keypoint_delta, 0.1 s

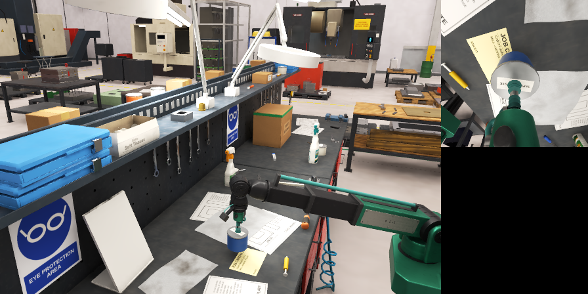R 71 728 1136, 0 100 0, -92 0 40, 0. Camera 837, 0 32 95, 100 -1 0

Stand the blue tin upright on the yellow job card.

R533512475500500500500500500
